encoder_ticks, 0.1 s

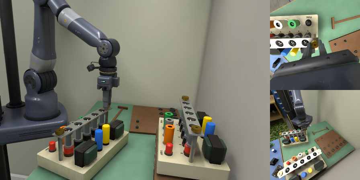R joints 48 15 103 0 62 169, 293 -259 958, 0 -1 -100, 60 80 0, 24. Torso joints 449. Base. Camera 33 -991 1255, 44 85 -29, 89 -44 7
2595,2215,3219,2047,2754,3968,24,449,0,0,2048

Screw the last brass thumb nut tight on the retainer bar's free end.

2595,2216,3219,2047,2754,3968,34,449,0,0,2048
